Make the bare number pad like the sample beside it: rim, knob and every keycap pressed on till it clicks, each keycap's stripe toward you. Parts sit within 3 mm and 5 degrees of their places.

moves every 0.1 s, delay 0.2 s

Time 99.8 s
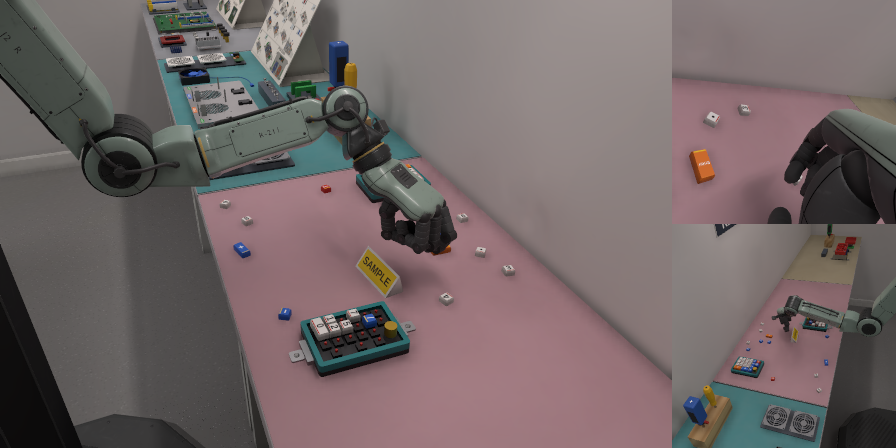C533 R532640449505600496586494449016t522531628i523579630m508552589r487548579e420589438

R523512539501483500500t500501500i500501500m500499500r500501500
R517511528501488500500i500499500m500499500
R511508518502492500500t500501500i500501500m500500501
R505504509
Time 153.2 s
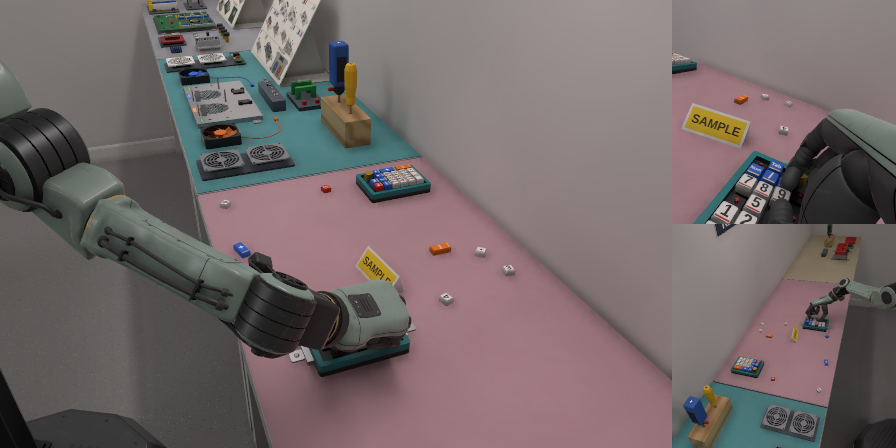C533 R505646400502591541591482538005t523538629i525570630m508554576r487552567e406574398

R500497501495501499500t500495500i499507501m500500501r500500501
R499493503490501498500t500492500i498513500m500499506r500498505
R499491504486502497500t499490500i498512500m500498509r500499506
R501492504482503497500t499490500i498511500m500498509r500499506
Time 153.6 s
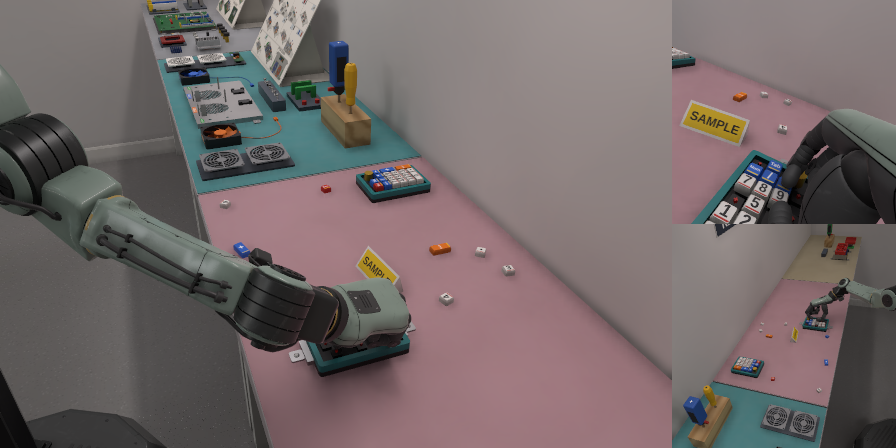C533 R505645400503594533591484538013t523533629i524577630m508554578r487552569e402578401

R501494504482503496500t498489505i498509503m500500507r500499506
R502495503485502496500t497493505i498508505m500500505r500498505
R502497502490501498500t499496504r500498505
R502498501t499499501
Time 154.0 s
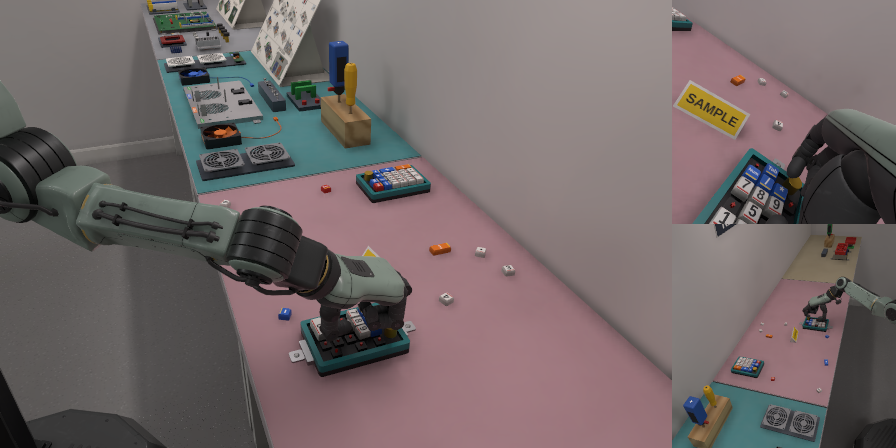C533 R506642400509599508592489538031t521521633i521591633m508552588r487550577e394585410

R500500500499500500500
hold
hold
R508500503
